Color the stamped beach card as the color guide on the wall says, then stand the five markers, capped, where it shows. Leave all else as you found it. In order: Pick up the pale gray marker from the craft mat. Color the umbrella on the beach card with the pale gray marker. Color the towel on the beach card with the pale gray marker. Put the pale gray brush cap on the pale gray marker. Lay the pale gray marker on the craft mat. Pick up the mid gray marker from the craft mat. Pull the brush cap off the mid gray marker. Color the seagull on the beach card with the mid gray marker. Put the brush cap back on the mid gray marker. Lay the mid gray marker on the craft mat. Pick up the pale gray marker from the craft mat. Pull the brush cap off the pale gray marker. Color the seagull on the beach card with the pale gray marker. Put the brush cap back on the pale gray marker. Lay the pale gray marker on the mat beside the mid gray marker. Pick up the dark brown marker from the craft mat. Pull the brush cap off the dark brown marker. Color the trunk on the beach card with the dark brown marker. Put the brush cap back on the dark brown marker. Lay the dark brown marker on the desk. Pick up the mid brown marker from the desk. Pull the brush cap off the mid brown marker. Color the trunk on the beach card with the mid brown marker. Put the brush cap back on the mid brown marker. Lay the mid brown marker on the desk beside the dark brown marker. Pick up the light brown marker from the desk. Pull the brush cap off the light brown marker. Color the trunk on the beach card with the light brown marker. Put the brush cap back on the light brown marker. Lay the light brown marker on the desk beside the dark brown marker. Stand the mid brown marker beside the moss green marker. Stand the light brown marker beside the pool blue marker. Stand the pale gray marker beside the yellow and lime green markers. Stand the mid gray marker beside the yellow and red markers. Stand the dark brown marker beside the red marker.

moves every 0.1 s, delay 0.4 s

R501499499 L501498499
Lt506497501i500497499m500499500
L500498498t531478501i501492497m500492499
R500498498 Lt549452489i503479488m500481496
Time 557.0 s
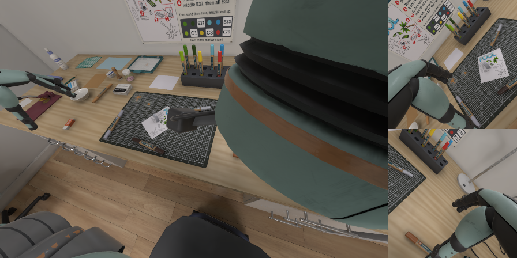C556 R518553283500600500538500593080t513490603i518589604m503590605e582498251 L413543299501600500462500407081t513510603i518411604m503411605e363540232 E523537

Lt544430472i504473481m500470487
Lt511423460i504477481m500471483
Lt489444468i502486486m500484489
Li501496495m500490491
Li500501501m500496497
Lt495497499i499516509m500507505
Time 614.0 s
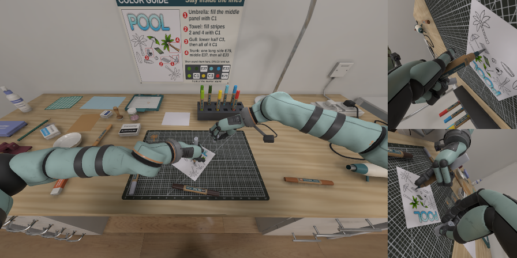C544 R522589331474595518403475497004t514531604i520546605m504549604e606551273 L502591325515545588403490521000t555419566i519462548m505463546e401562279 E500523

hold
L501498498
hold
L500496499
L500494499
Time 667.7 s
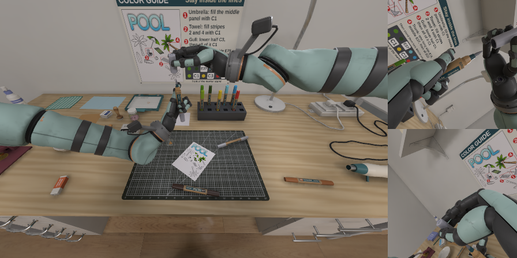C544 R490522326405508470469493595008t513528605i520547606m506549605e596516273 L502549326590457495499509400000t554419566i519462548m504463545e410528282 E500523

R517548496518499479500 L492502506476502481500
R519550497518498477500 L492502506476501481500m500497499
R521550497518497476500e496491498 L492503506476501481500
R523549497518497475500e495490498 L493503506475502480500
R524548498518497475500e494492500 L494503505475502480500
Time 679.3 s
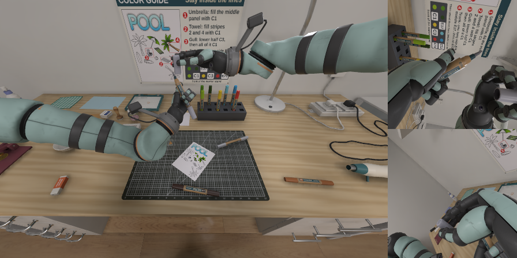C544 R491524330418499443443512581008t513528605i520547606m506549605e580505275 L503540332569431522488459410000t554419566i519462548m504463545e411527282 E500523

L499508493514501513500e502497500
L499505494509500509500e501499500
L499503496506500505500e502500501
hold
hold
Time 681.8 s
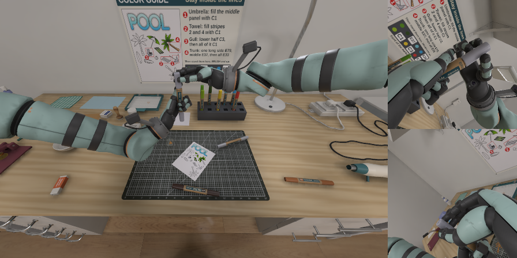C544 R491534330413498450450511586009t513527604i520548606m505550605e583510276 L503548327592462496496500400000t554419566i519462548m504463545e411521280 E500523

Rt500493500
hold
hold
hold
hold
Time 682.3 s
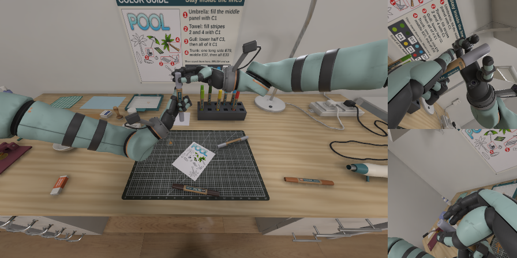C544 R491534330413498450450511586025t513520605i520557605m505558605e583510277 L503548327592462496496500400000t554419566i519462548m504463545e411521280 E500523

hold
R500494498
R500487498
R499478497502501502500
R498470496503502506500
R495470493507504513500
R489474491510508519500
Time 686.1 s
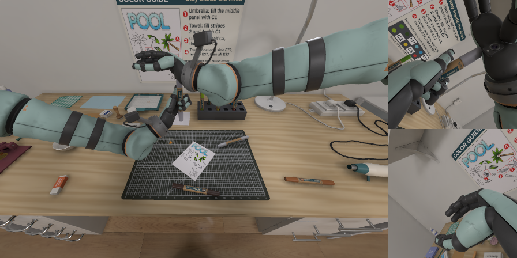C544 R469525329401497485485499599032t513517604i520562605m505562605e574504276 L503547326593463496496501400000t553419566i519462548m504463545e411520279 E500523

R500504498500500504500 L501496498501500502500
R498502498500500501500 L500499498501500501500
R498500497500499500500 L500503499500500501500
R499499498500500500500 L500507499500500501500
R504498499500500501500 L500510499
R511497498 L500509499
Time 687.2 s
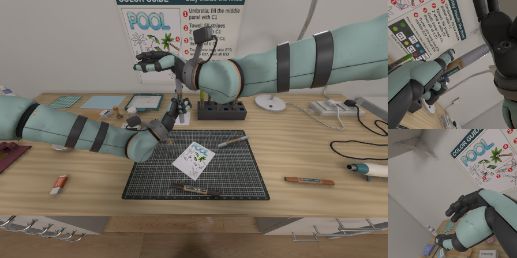C544 R470525329401501485485499599032t513517604i520562605m505562605e576503275 L503550326592462495496501400000t554419566i519462548m504463545e411523281 E500523

R519515499 L500499499
R508520499
R501522499
R499518498
R499511498
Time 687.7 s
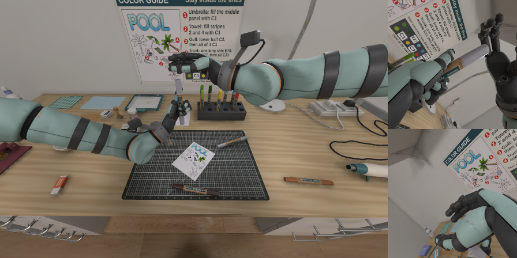C544 R489527330401501486486499599032t513517604i520562605m505562605e593509271 L503551327592462496496501400000t554419566i519462548m504463545e411524281 E500523

R500505498
hold
hold
hold
R499498498
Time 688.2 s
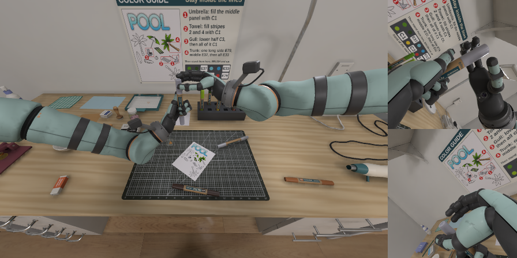C544 R492537330401501485485499599032t513517604i520562605m505562605e595514273 L503551327592462496496501400000t554419566i519462548m504463545e411524281 E500523

R500498497t500503500i500498500m500498500
Rt500506500i500496500m500495500
R500498498
Rt500505500i500496500m500495500
Rt500504500i500496500m500495500
Rt500504500m500495500
Rt500504500i500496500m500495500
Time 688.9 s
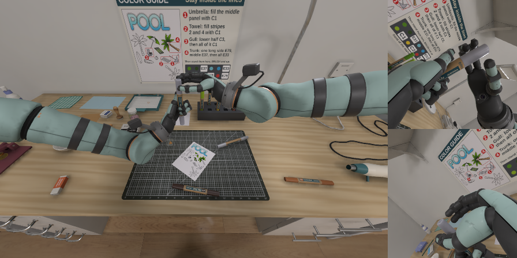C544 R492537330401501485485499599028t513519605i520560605m505560605e595515273 L503552327592462496496501400000t554419566i519462548m504463545e411524281 E500523

Rt500504500i500496500m500495500
Rt500504500i500496500m500495500
Rt500504500i500496500m500495500
Rt499500500i500496501m500500499
Ri500496500m500501499 Li500497498m500496499
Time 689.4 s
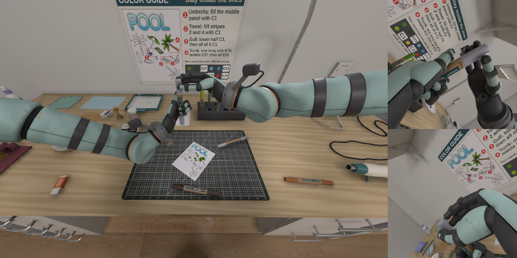C544 R492537330401501485485499599015t513526605i520555605m505552605e595515273 L503552327592462496496501400000t554419566i519462548m504463545e411524281 E500523

Ri500495500 Lm500497499
Rt500506498i499498499m500497499 Li500498498
Rt501512497i499496499m500495499 Lm500498499
Rt502517494i498494497m499492497 Lm500497499
Rt502517494i498493497
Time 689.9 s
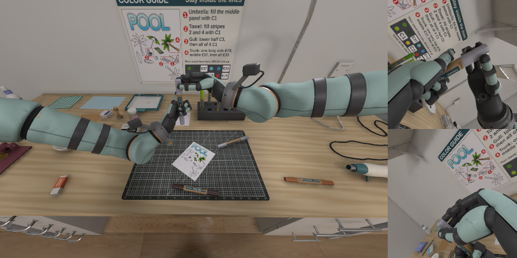C544 R492537330401501485485499599010t513527605i520549606m505550605e595515273 L503551327592462496496501400000t554419566i519462548m504463545e411524281 E500523

R499496498i498492497
R499495498
R500495498t502515495
Rm500493497
hold
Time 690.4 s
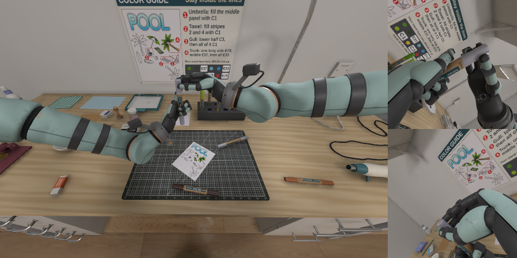C544 R492537330401501485485499599007t513529604i520549605m505549605e595515273 L503552327592462496496501400000t554419566i519462548m504463545e411524281 E500523

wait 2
Li500499499m500498500
Li500499513m500500515
Li500488529m500488535
Li500481531m500481538
R499499499 Li501476524
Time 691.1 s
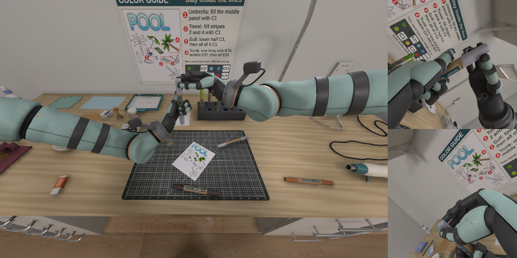C544 R492536330401501485485499599007t512529604i519548605m505549605e595514273 L503551327592462496496501400000t554419566i519462548m504463545e411524281 E500523

Li500486510m500487512
Li500495502m500492504
Lm500495502
Li500501499
hold
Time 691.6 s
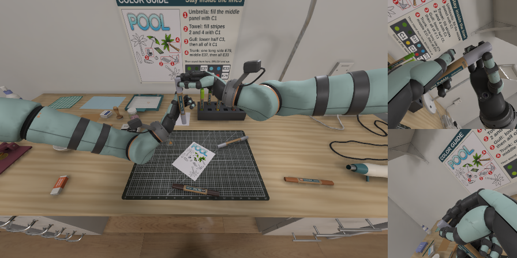C544 R492536330401501485485499599006t513529604i519548605m505549605e595514273 L503552327592462496496501400000t554420567i519447580m504449583e411524281 E500523

hold
hold
L498498500
L494498503
L489498507
L482498512
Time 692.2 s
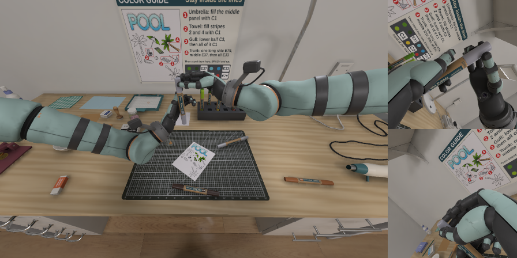C544 R492536330401501485485499599006t513529605i519548605m505549605e595514273 L503552327592462496496501400000t554420567i519442582m504441587e411524281 E500523

L481498513e494500497
L486498509e498500499
L492498504
hold
hold
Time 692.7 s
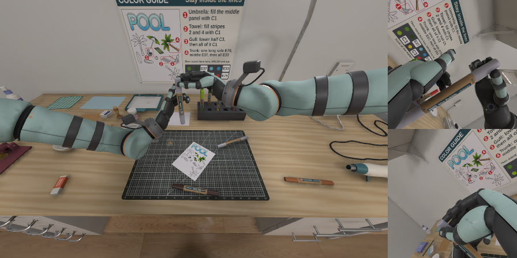C544 R492536330401501485485499599006t513529604i519548605m505549605e595514273 L497551331592462496496501400000t554420567i519442582m504441587e409524280 E500523

L501498499
hold
R501500497500500499500
R502503496501501496500
R504509495502502491500
R507516493504503486500
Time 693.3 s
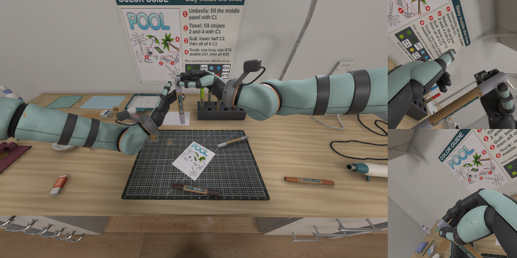C544 R492536330401501485485499599006t513529604i519548605m505549605e595514273 L494551333592462496496501400000t554420567i519442582m504441587e407523279 E500523

R511523490505503480500
R515530487506501475500
R518535484507497471500t501515495i499493497m500492496
R520537482507492470500
R521536481508488471500
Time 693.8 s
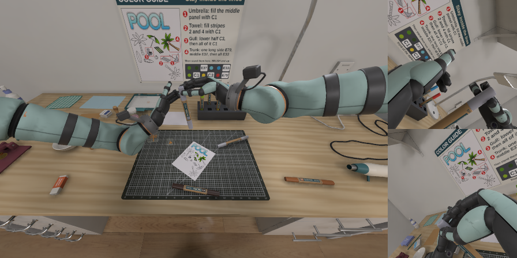C544 R495543328402518489489497599006t513529604i519548605m505549605e595510270 L494551333592462496496501400000t554420567i519442582m504441587e407523279 E500523

R522535480508485473500e522522501
R522533479509483475500e530535503
R522532479510481476500
R521531479511479477500
R520529477511478479500
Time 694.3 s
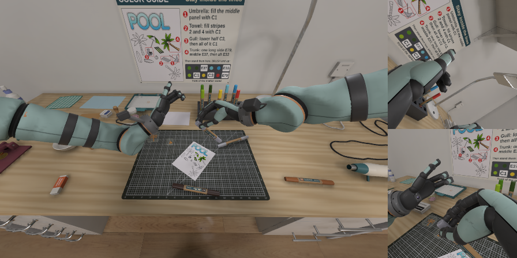C544 R507565319427567485473492596006t512529605i519548605m506548605e595501264 L494551333592462496496501400000t554420567i519442582m504441587e408524279 E500523

R520527477512478481500
R520526478513477482500
R517523480512479485500
R515518483510483488500
R511515487508488491500e497497501
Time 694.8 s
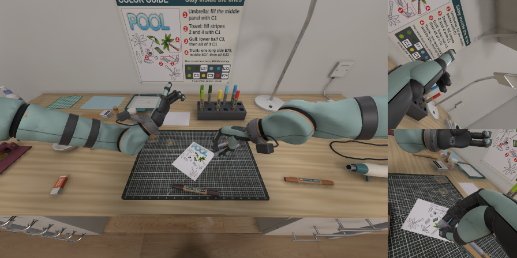C544 R520584308469593482436494576006t512529605i520548605m506548605e606514263 L494551334592462496496501400000t554420567i519442582m504441587e408524279 E500523

R506514491505492494500
R502514495503495496500
R501514497
R500513498
R499511498
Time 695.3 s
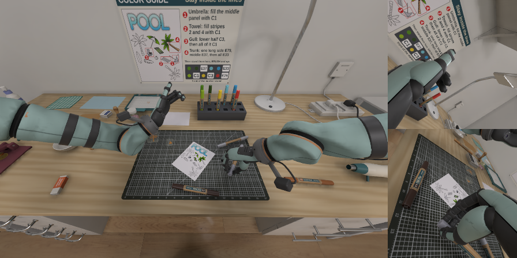C544 R530596300496600496414498551006t512529605i520548605m506548605e608514262 L494551334592462496496501400000t554420567i519442582m504441587e407524279 E500523

R499507498t501508498i500497499m499496498
Rt500501500i500500501m500499500
Rt500499500i500501500m500501500
R500499499t500499500i500502500m500502500
Rt500498499i500502499m500502499
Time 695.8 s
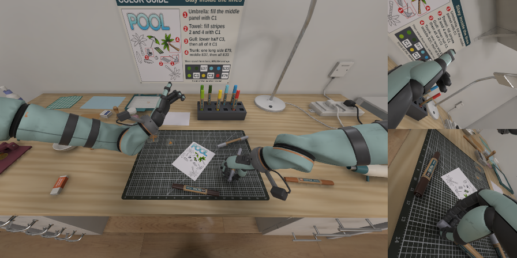C544 R530603299498600497413500548006t512529605i520548605m506548605e607517265 L494551334592462496496501400000t554420567i519442582m504441587e408524279 E500523

Rt500498500i500503500m500503500
Rt500492500i500508500m500508500
Rt500491500i500509500m500509501
Rt500493500
Rm500504500
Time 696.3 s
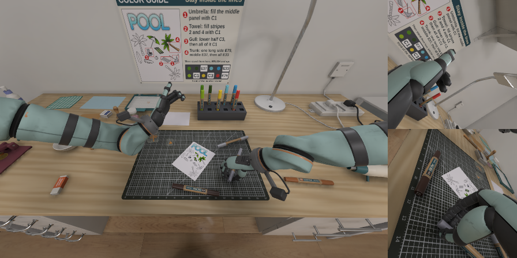C544 R530604299498600497413500549011t512527605i520551605m506551605e607518265 L494551334592462496496501400000t554420567i519442582m504441587e408524279 E500523

hold
hold
hold
hold
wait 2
R499495498 L499497498502499499500
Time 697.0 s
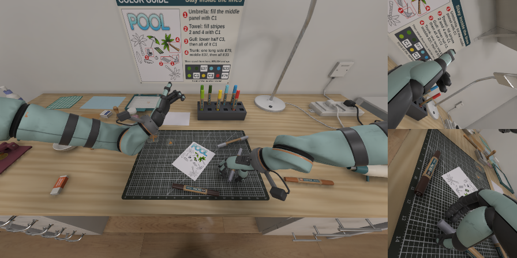C544 R530604299498600497413500549030t512518605i520560605m506560605e607518265 L494551334592462496496501400000t554420567i519442582m504441587e408524279 E500523

R499489499 L498496497504498498500
R499481500500501500500 L498495495507496496500
R499475504500503500500i500501500m500501500 L498493494509494494500
R497477515501511501500 L498494495507495495500
R495483528501519501500i500501500 L498496496505497497500
R494489535501523501500 L499497498
R494493538501525501500e481500517
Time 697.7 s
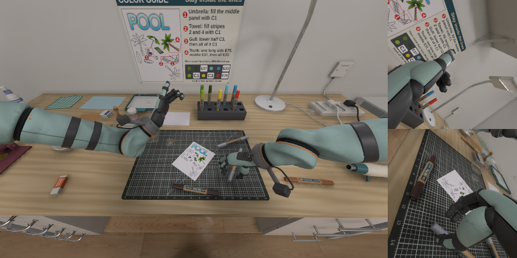C544 R530598300498600497413500550030t512518605i520560605m506561605e607515263 L493550332591458497501509400000t554420567i519442582m504441587e407526280 E500523

R495496539501525500500e478500519
R496497538501524500500
R497499534501520499500
R498502528501516497500
R500503519500510497500
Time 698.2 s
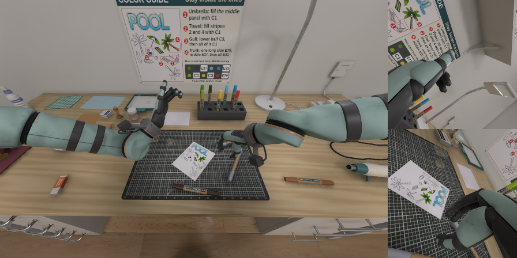C544 R528591317496600499439498579031t512518605i520561605m506562605e602512266 L493548332589455498506515401000t554420567i519442582m504441587e407529280 E500523

R501502511500505498500
R501500504501503499500
R500499500
hold
R500499499
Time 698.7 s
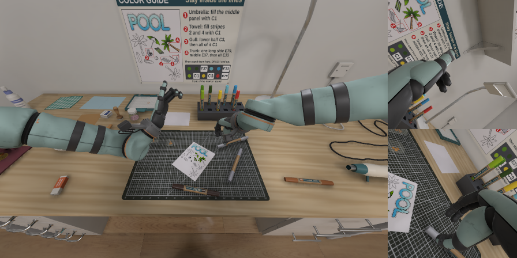C544 R527592333499600499464500593031t512518605i520561605m506562605e592513274 L493549332589454498506515401000t554420567i519442582m504441587e407529280 E500523

hold
hold
R500503498
R500508498500499500500
R500514498
R500519498500498500500
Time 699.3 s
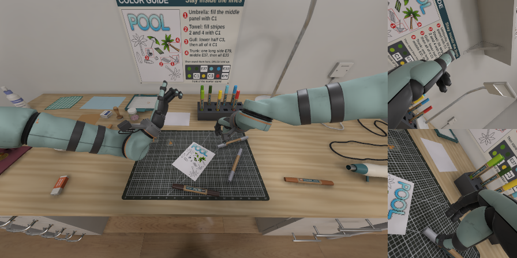C544 R527593334500600500466500594031t512518605i520561605m506562605e590514275 L493549332589454498506515401000t554420567i519442582m504441587e407529280 E500523

R500519498
R500515499
R501510499
R500507499
R500503499
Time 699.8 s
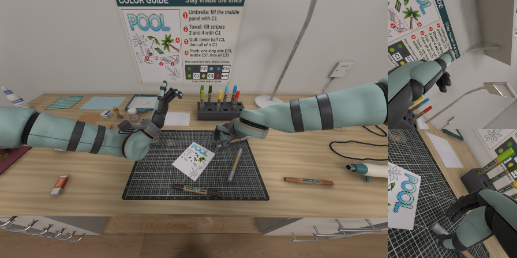C544 R527600334500600500464500593031t512518605i520561605m506562605e590517277 L493549332589454498506515401000t554420567i519442582m504441587e407529280 E500523

Rt501500500
R500501499
hold
hold
R500500499t502499500
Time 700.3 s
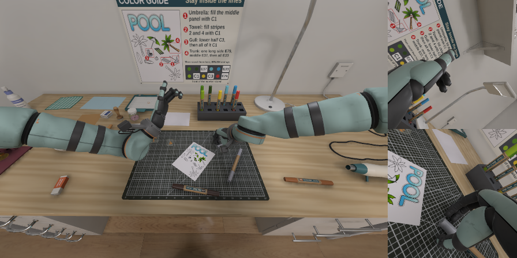C544 R527605334500600500464500593031t512518605i520561605m506562605e590521279 L493549332589454498506515401000t554420567i519442582m504441587e407529281 E500523

R500499499t501503500i500498500m500497500
Rt501505500i500495500m500495500
hold
Rt501505500i500495500m500495500
Rt501506500i500495500m500495500
Ri500495500m500495500
Rt501507500i500495500m500495500
Rt501507499i500495500m500495500
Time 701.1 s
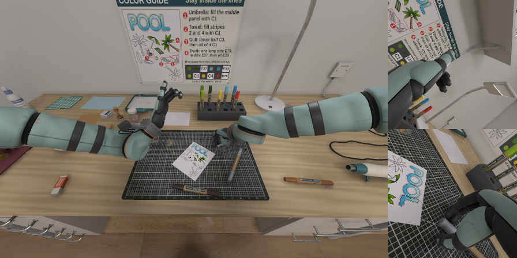C544 R527605334500600500464500593026t512519605i520557605m506558605e590521279 L493549332589454498506515401000t554420567i519442582m504441587e407529281 E500523

Rt500508499i500495500m500495500
Rt500508499i500495500m500495500
Ri500495500m500495500
Rt501504499i500498499m500499499
Rt501510497i499497498m499497498
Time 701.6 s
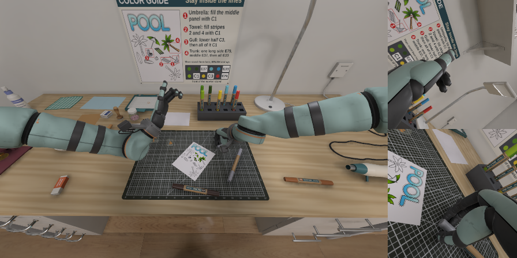C544 R527605334500600500464500593015t512523605i520551605m506551605e590521279 L493549332589454498506515401000t554420567i519442582m504441587e407529281 E500523

Rt502516494i498495497m499494496
Rt502518494i498494497
Ri499493498m499493497
Rt501515495i499492497
hold
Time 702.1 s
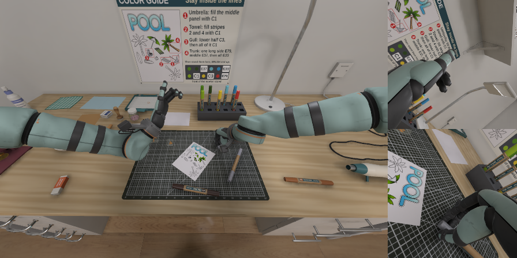C544 R527605334500600500464500593009t512525605i520547605m506548605e590521279 L493549332589454498506515401000t554420567i519442582m504441587e407529281 E500523

Rm500492496
R500498499 L500498499500499500500
R500494499 L500498499500497500500
R500487499 L499498498499495500500
R501475499 L499496498498491500500
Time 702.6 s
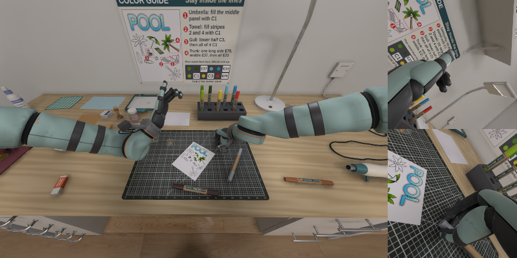C544 R527605334500600500464500593007t513528604i520547605m505548605e590521279 L493549332589454498506515401000t554420567i519442582m504441587e407529281 E500523

R501464498499500502500 L499496498498488501500
R501453497498501506500 L499497497498489501500
R503445498496502509500 L500497498498493501500
R503440498495502513500 L500498499499497501500
R501438497495503516500e517492482 L500499499500499500500
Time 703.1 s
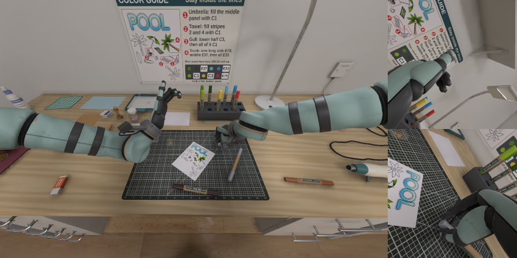C544 R527599334500600500464500593007t512528604i520547605m505547605e591518277 L492548332589455507514513402000t554420567i519442582m504441587e406529280 E500523

R498438497494503519500e515496485
R494440497493503522500
R489443496492504526500
R484448496492504529500
R479458497492503530500
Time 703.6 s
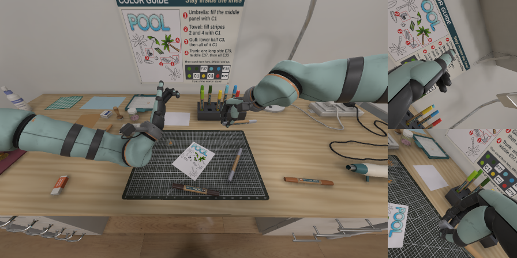C544 R527569333479598494467499595007t512527604i520547605m505547605e599509266 L492548332588456518525511404000t554420567i519442582m504441587e406529280 E500523

R475469496492503531500
R470480496492503532500
R467488496492503532500e499520513
R465496496492503531500e494525519
R464502496493502529500e491533523
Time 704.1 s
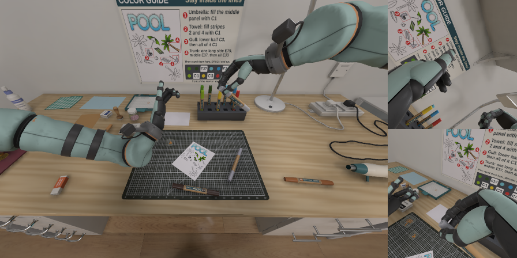C544 R519539331435574484474498597007t512528604i520547605m505547605e606512263 L492548332588456518525511404000t554420567i519442582m504441587e406529280 E500523

R468506496494502525500
R474506496495502521500
R481505496496501515500
R488503497498500509500
R494501497
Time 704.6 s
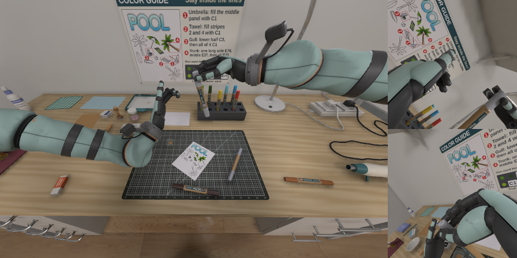C544 R502532330406529481480498598007t512528604i520547605m505547605e605523270 L492548332588456518525511404000t554420567i519442582m504441587e406529280 E500523

hold
R499498498
hold
hold
L503499498
